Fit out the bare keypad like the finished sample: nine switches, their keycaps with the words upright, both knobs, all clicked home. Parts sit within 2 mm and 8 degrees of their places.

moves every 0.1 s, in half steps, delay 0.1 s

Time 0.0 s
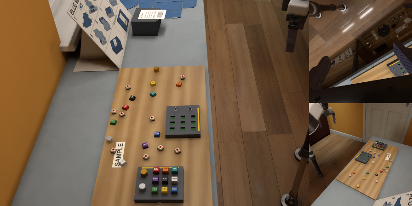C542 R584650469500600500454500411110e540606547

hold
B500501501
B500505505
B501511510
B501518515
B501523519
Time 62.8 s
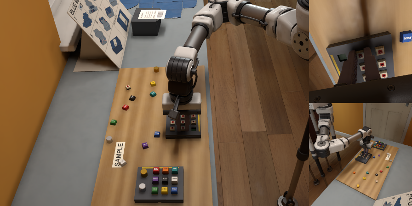C542 R503713451500600500400500507013e543655532

hold
hold
R498498499500500500510
R498500499500500500509
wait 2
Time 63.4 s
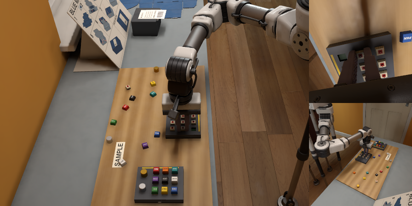C542 R503713451500600500400500507013e543654532

hold
R500498500
R502486501
R498474504500500500504
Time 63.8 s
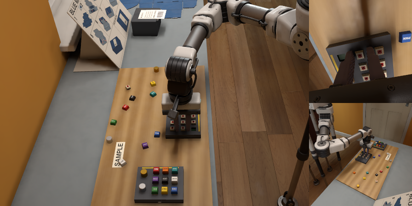C542 R503713450500600500400500507022e543654532

R481472526500494500500
R457480553500486500500
R439490577500478500500e532494522
R429494588500476500500
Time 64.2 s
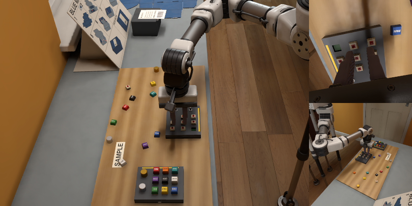C542 R499708455500600500400500503027e545651534

R426498595500474500500
R426498595500474500500
R426500595500474500500
R427502593502474501500
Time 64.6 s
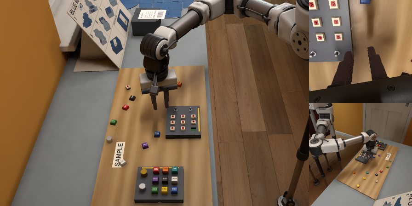C542 R485707473501600500401500485026e550649537

R426504595501476503500
R427506593501474503500
R427510593500474500500
R428512590502474501500
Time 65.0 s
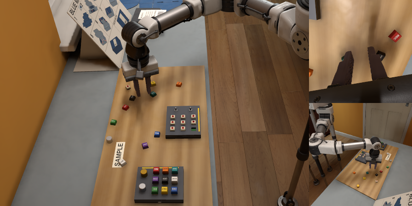C542 R470708492500600500405500468026e549648537

R439516577502480501500
R452518559501484503500
R470516535500490500500
R487512514502494501500
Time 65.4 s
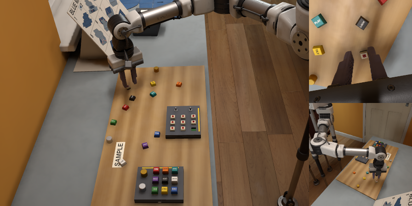C542 R458711508500600500411500455026e544648534

hold
hold
hold
hold
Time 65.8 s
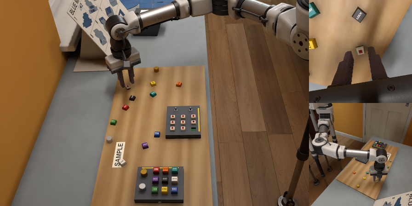C542 R456712509500600500412500452026e543648533

R499512502
R499522502e501520498
R499524502e499520497
R500514500
